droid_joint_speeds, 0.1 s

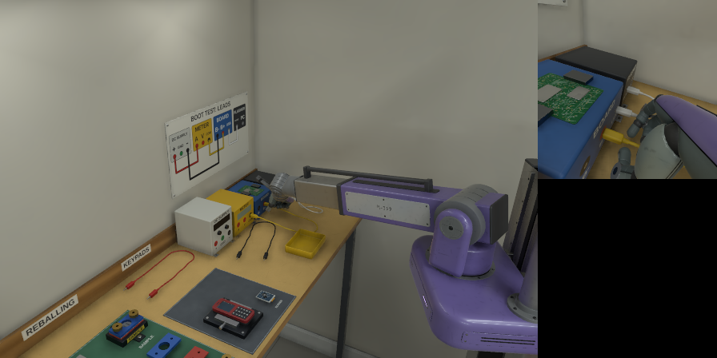R joints 42 78 164 -39 -50 102, 566 -563 28, 40 -19 -89, -44 -90 0, 2, tips 18 32 105, 18 63 104, 6 35 85, -9 31 76, -18 32 68. Torso joints 689. Base. Camera 442 953 845, 8 -91 -41, -100 -9 0

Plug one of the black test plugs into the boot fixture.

[0.00, 0.00, 0.000, 0.00, 0.00, 0.00, 0.95, -0.008, 0.020, 0.003, 0.005, -0.014, -0.001, 0.000, 0.000, 0.000, 0.000, 0.000, 0.000, 0.000, 0.000, 0.000, 0.000, 0.000, 0.000, 0.00]
